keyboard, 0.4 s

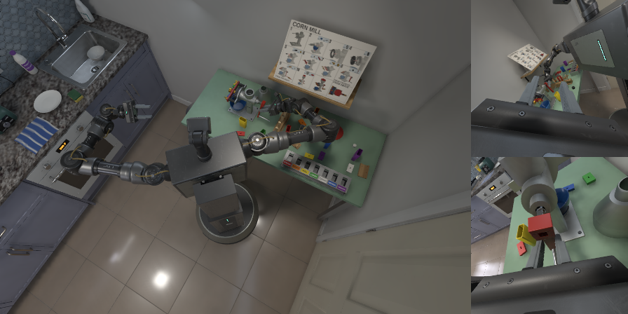R 115 1365 901, -79 55 26, 46 25 85, 22. L -499 1059 701, 100 0 -3, -2 74 -67, 41. Base. Camera 1489, -4 92 38, 100 5 0

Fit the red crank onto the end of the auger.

R> d6 w4 i5 l5 x22
